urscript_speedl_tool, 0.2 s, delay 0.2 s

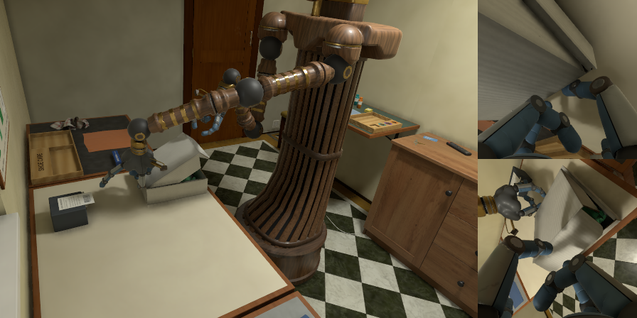R -124 561 1322, -44 73 -53, 77 61 20, 32, tips 0 -24 177, -26 0 114, 0 27 179, -140 0 161. L -350 737 1128, -14 95 28, 43 31 -85, 31, tips 0 24 176, -26 0 113, 0 -27 179, -139 0 161. Base. Camera 1568, 4 47 88, 100 -9 0

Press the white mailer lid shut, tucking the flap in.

speedl(in_tool([-0.080, 0.007, 0.070, -0.11, 0.11, -0.20]), a=5) # right
rq_move(213) # right
set_thumb([0.000, 0.000, 0.000]) # right
set_index([0.000, 0.000, 0.000]) # right
set_middle([0.000, 0.000, 0.000]) # right
set_ring([0.000, 0.000, 0.000]) # right
speedl(in_tool([-0.001, 0.002, 0.000, 0.00, 0.00, 0.00]), a=5) # left
rq_move(214) # left
set_thumb([0.000, 0.000, 0.000]) # left
set_index([0.000, 0.000, 0.000]) # left
set_middle([0.000, 0.000, 0.000]) # left
set_ring([0.000, 0.000, 0.000]) # left
set_base([0.000, 0.000, 0.00])
